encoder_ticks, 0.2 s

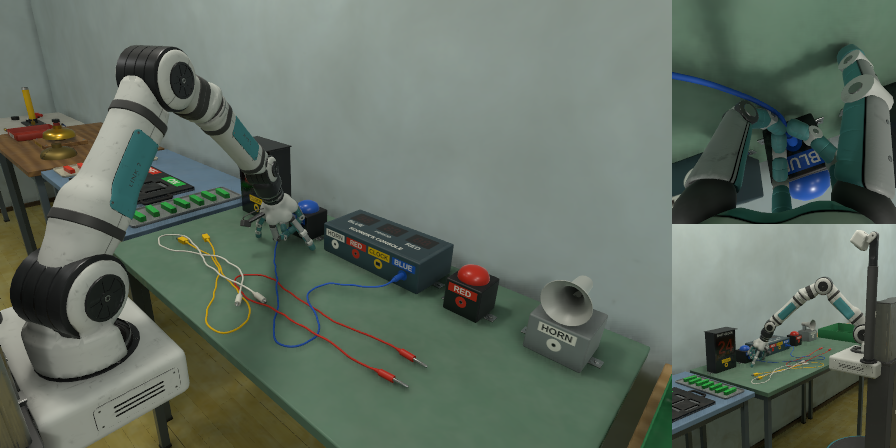R joints -25 35 98 -10 20 14, 676 267 28, 45 14 -88, 83 29 47, 3, tips 0 -8 133, 90 -29 145, 14 -1 130, -7 0 131, -89 -29 145. Torso joints 562. Base. Camera -67 -646 582, 65 64 -41, 70 -71 2
1769,2443,3166,1939,2272,2205,3,0,-8,133,90,-29,145,14,-1,130,-7,0,131,-89,-29,145,562,0,0,2048

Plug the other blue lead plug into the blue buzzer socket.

1772,2451,3147,1957,2283,2181,0,0,0,128,90,-30,144,2,3,129,-1,1,128,-90,-29,145,562,0,0,2048
